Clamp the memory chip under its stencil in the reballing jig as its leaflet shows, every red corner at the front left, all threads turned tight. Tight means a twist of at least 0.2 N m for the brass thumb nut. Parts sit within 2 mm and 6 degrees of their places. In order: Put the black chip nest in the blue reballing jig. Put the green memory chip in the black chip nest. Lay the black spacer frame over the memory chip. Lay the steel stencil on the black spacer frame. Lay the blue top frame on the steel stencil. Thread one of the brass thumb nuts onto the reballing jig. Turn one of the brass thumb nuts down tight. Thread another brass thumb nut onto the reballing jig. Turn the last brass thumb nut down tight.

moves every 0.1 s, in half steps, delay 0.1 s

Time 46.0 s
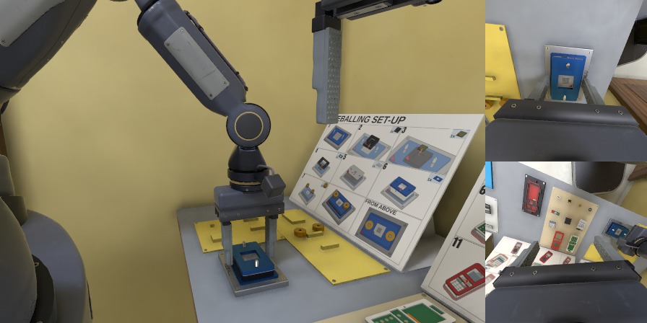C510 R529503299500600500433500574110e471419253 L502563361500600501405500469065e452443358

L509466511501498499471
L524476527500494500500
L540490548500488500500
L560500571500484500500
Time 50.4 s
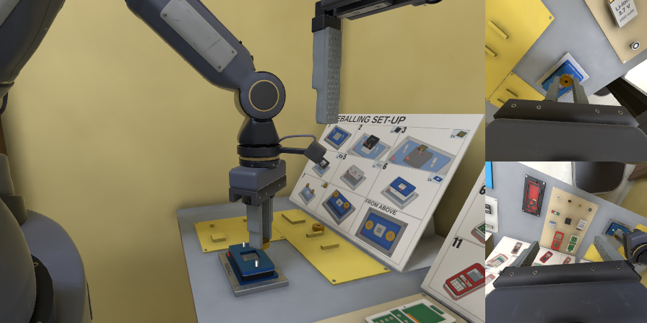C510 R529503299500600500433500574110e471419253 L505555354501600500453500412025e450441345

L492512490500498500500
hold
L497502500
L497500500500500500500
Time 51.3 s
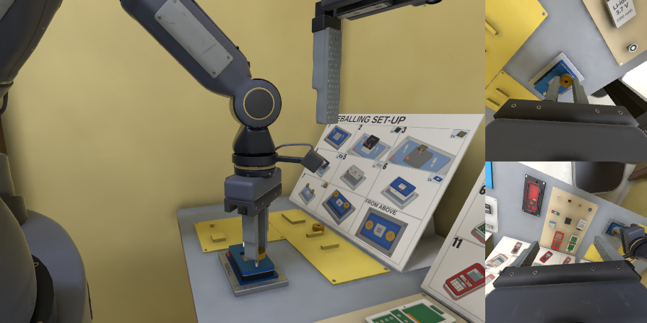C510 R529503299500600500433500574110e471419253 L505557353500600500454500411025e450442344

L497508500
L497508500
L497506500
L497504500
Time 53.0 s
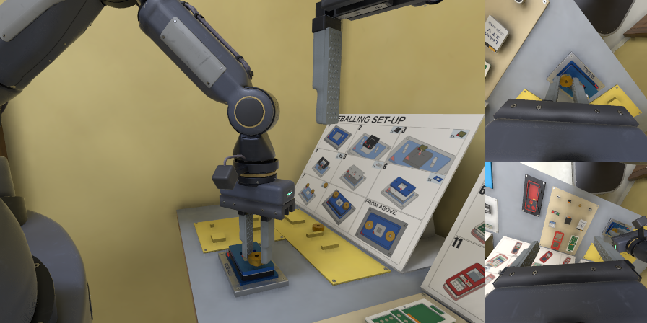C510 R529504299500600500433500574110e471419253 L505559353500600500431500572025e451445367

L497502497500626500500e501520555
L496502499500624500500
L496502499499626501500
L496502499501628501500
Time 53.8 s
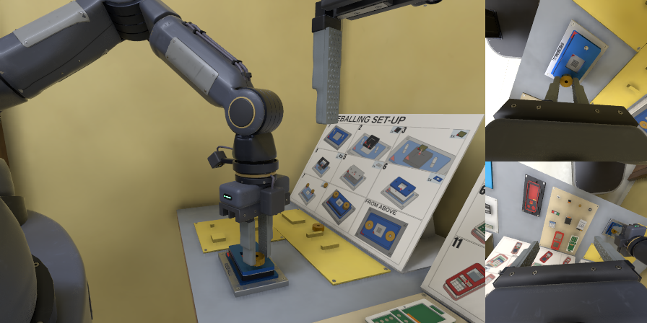C510 R529503299500600500433500574110e471419253 L505559353500600500586500552025e451454385

L497502503500628500500
L497502503500628500500
L499502501501626501500e502536534
L499502501501626501500
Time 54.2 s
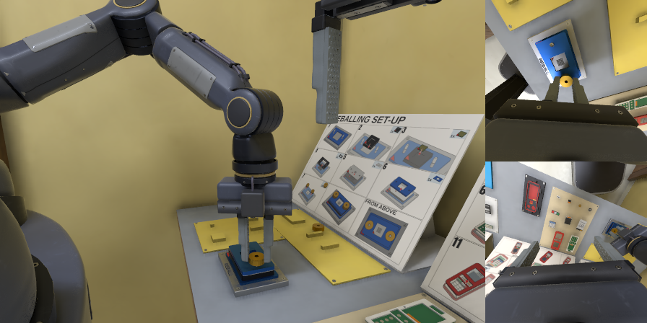C510 R529503299500600500433500574110e471419253 L505559352500600500593500464025e451460392

L499502501500624500500
L500502503499618499510
L501502501500576497508
L501502501501530499500
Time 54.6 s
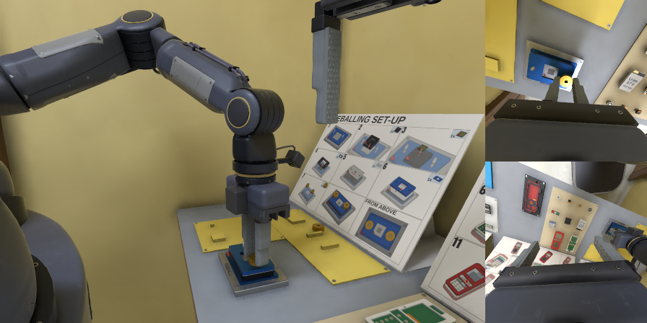C510 R529503299500600500433500574110e471419253 L505559353500600500543500410025e451464396

hold
L497498500500494500500
L497498500499450499500
L497500500499404499500e501484487
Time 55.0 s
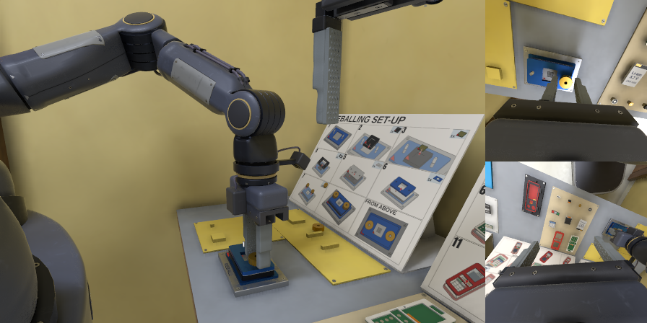C510 R529503299500600500433500574110e471419253 L505560353500600500553500415033e451464396

L497500500500382500500
L497502500500376500500
L497500500500376500500
L497500500500378500500
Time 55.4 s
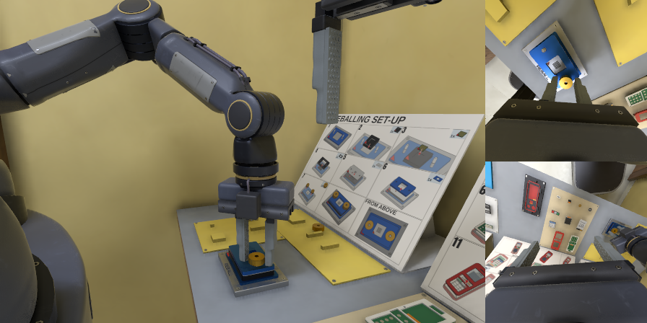C510 R529503299500600500433500574110e471419253 L505560353500600500599500487033e451459390

L499500499500378500500e502478472
L497500500501374499500
L497502500500378500500
L497502500500378500500
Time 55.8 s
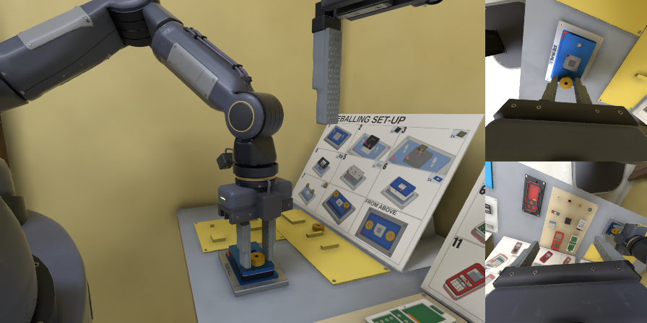C510 R529503299500600500433500574110e471419253 L505561353500600500573500568033e452453383

L499500501500374500500
L497500500500378500500
L497500500499376499500
L497498500500376500500e501484463
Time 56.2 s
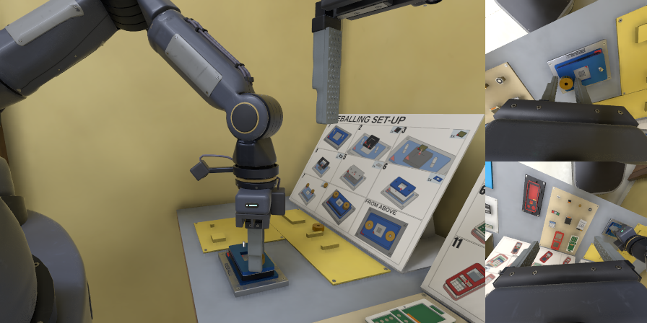C510 R529503299500600500433500574110e471419253 L505561353500600500491500600033e452449375

L497498500500378500500
L500498500501376499500
L497498500501376499500
L497498500500376500500
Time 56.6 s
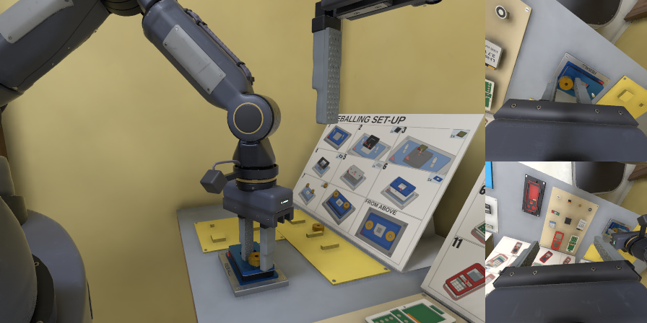C510 R529503299500600500433500574110e471419253 L505561353500600500416500554033e452446365

L497498500499378499500
L497498500499378499500
L497500500500376500500
L497500500500376500500e502500453
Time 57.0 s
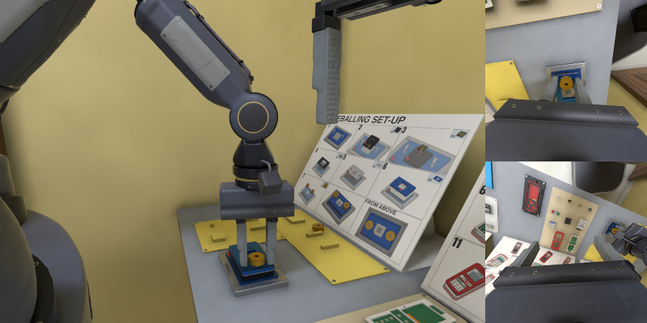C510 R529503299500600500433500574110e471419253 L505561353500600500405500469033e453444355

L497500500500374500500
L497498500500386500468
L497498500500428500500
L499498499501470499500
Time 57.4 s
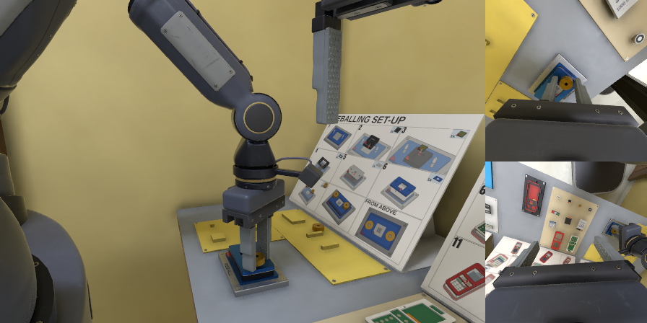C510 R529503299500600500433500574110e471419253 L505561353500600500453500412033e453444346

hold
hold
L497498500500502500500
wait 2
L497500500500550500500
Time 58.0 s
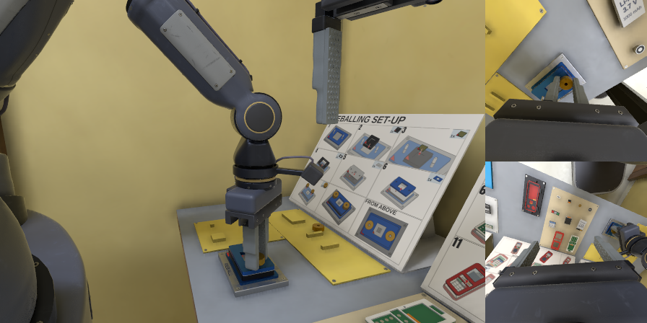C510 R529504299500600500433500574110e471419253 L505561353500600500455500411025e453444345

L497500500500600500500
L497500500500622500500
L497500500500624500500
L497500500500626500500e500506559
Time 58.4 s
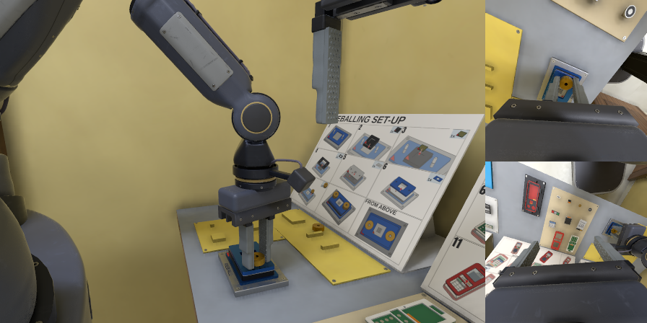C510 R529503299500600500433500574110e471419253 L505561353500600500408500460025e453444354

L497500500500622500500
L497500500500622500500
L497500500499622501500
L497500500499624501500
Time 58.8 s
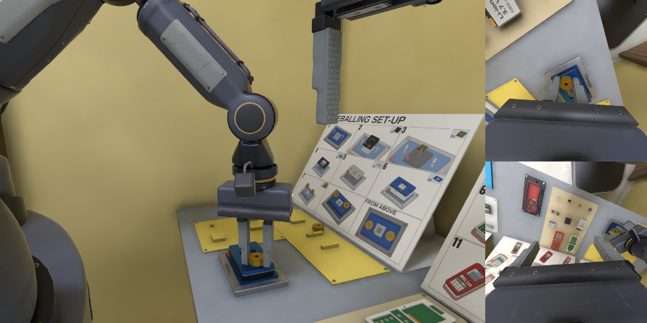C510 R529503299500600500433500574110e471419253 L505561353500600500412500547025e452446366

L497500500500622500500
L499500499500622500500
L499500499500624500500
L499500499500624500500
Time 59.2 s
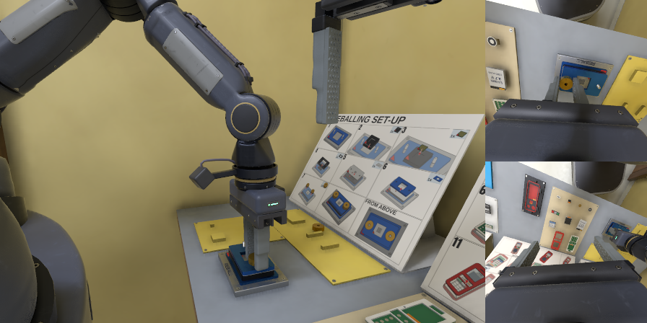C510 R529503299500600500433500574110e471419253 L505561353500600500481500598025e452449375

L499500499500624500500
L499500499500624500500e501528544
L499500499500622500500
L499500499500624500500
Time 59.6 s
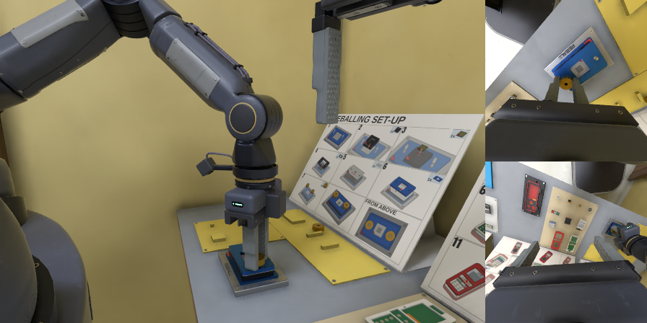C510 R529504299500600500433500574110e471419253 L505561353500600500565500576025e452454384

L499500499500624500500
L499500499500624500500
L499500499500626500500
L499500499499622499500e499532534
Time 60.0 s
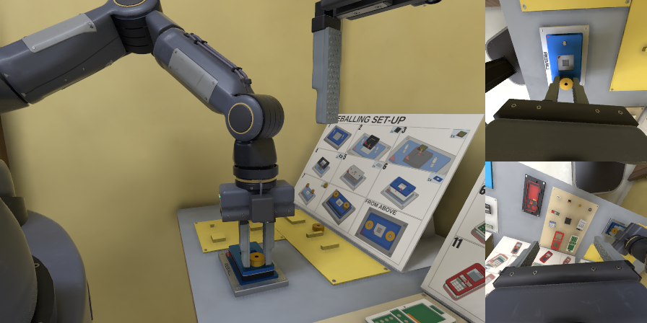C510 R529503299500600500433500574110e471419253 L505561353500600500600500497025e452459390

L499500499499624499500
L499500499500622500500
L499500499500614500510
L499500499500574500508
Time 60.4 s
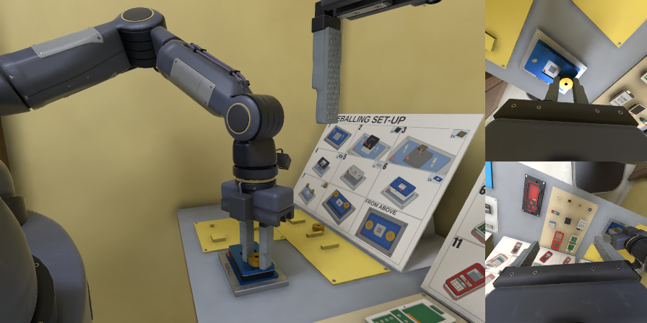C510 R529503299500600500433500574110e471419253 L505561353500600500559500420025e451465396

hold
L497500500
L497498500500492500500
L496498502499450499500
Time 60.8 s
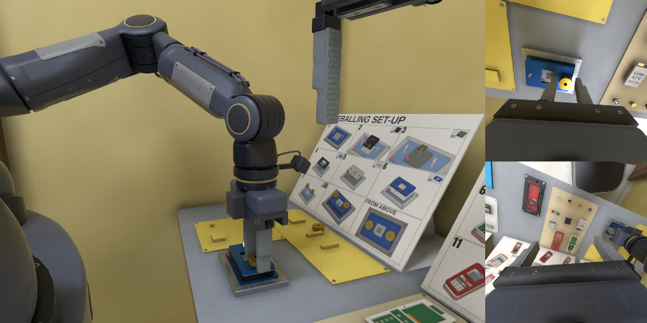C510 R529503299500600500433500574110e471419253 L505562353500600500541500409033e452466396

L497498500499404499500e499484489
L497498500500380500500
L499498499500376500500
L497500500500376500500
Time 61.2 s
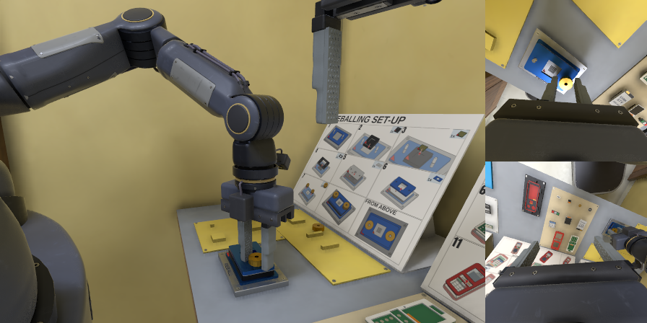C510 R529503299500600500433500574110e471419253 L505561353500600500589500454033e452461392

L497498500500376500500
L497498500500376500500
L497498500500374500500e502478472
L499498501500374500500
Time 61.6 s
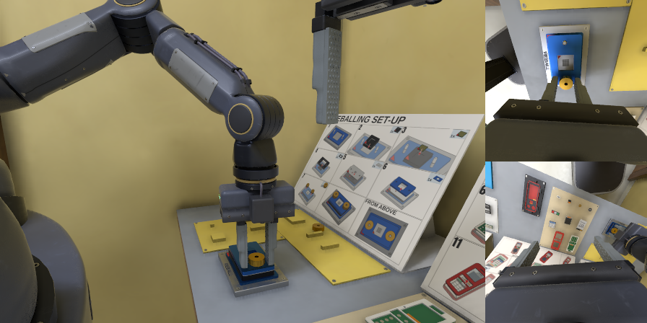C510 R529503299500600500433500574110e471419253 L505562353500600500591500541033e452455386

L499498501499376499500
L497498500500376500500
L497498500500378500500
L499498499500376500500
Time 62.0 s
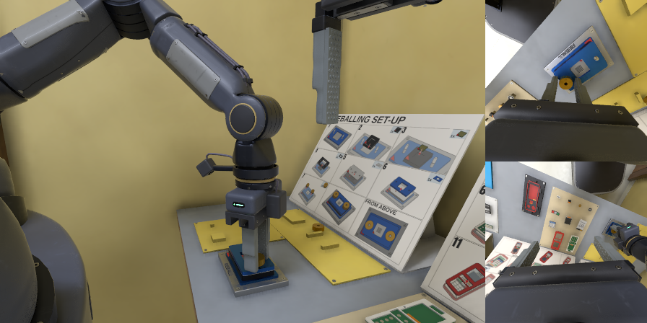C510 R529503299500600500433500574110e471419253 L505562353500600500525500597033e452450378

L497498500500376500500
L497498500500376500500
L497498500501378499500e501486460
L497498500501376499500
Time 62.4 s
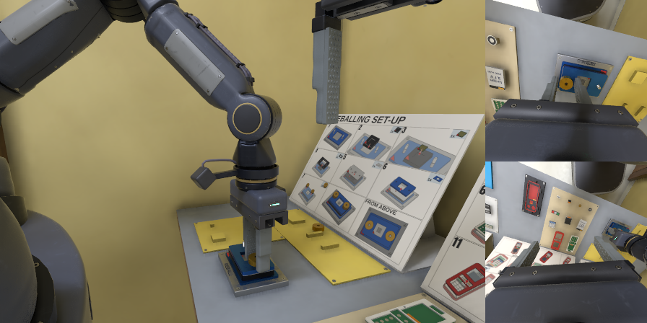C510 R529503299500600500433500574110e471419253 L505561353500600500440500580033e452447368

L497500500499376499500
L497500500499374499500
L497498500500376500500
L497498500500376500500
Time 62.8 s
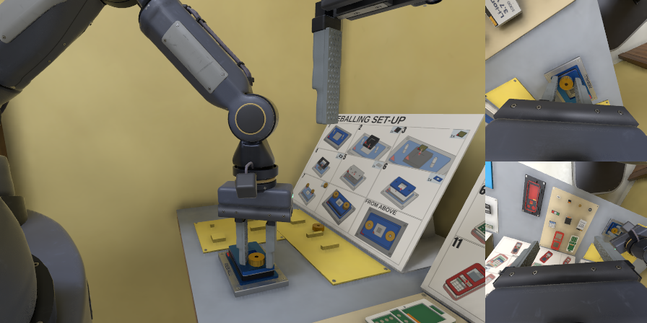C510 R529503299500600500433500574110e471419253 L505562353500600500400500502033e453445358

L497498500500376500500
L497500500500378500500
L497498500500384500467
L499498501501426499500
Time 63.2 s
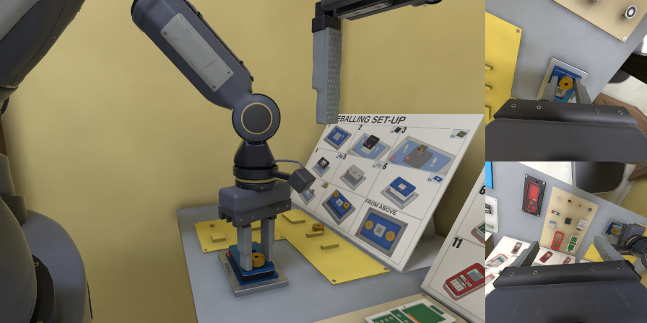C510 R529503299500600500433500574110e471419253 L505562353500600500436500423033e453444347

L497498500501472499500
L497500500500496500500
hold
hold
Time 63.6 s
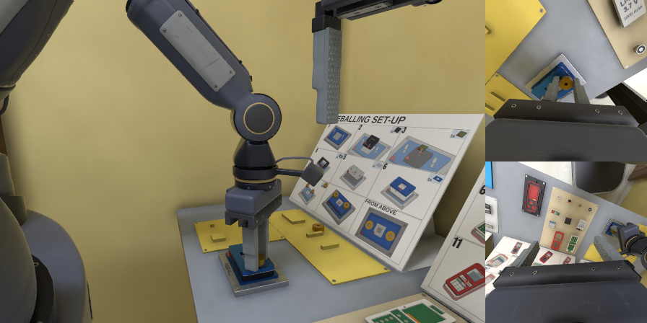C510 R529503299500600500433500574110e471419253 L505561353500600500455500411025e453445346

hold
hold
L497500500500550500500
L497500500500600500500e499498548
L497500500500620500500
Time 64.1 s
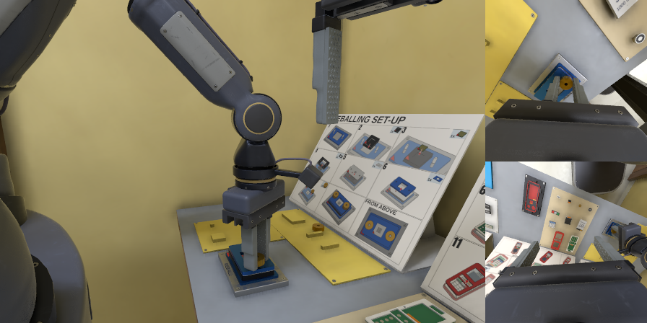C510 R529504299500600500433500574110e471419253 L505562353500600500426500432025e453444350

L497500500500622500500
L497500500500622500500
L497500500500624500500
L497500500499622501500
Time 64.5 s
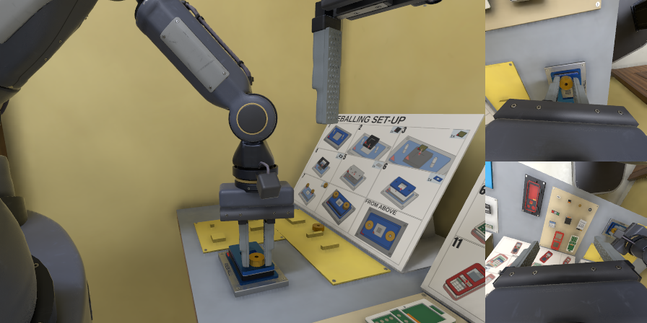C510 R529503299500600500433500574110e471419253 L505562353500600501401500515025e452445360

L497500500499622501500
L497500500500622500500
L497500500500622500500e501518552
L499500499500622500500
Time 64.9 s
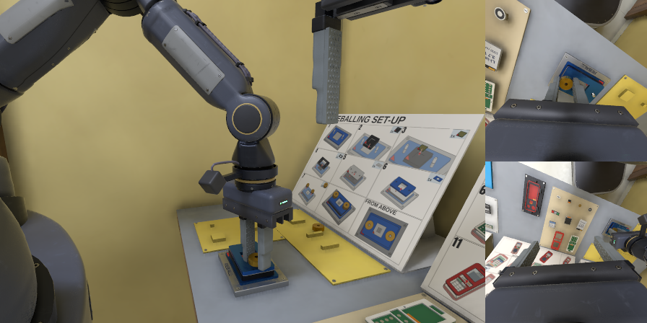C510 R529503299500600500433500574110e471419253 L505562353500600500449500586025e452447371

L499500499500626500500
L499500499500626500500
L499500499500624500500
L499500499500624500500
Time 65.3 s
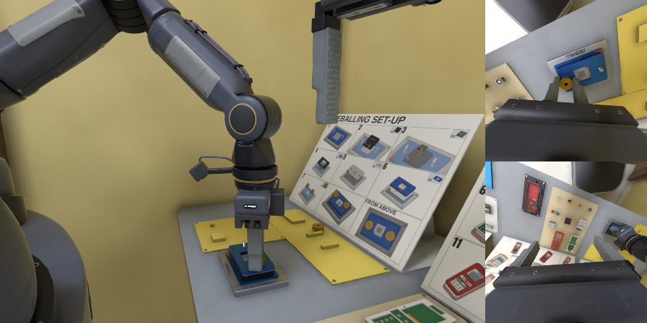C510 R529503299500600500433500574110e471419253 L505562353500600500536500593025e452452380

L499500499500624500500
L499500499500622500500
L499500499500624500500e500532538
L499500499500624500500
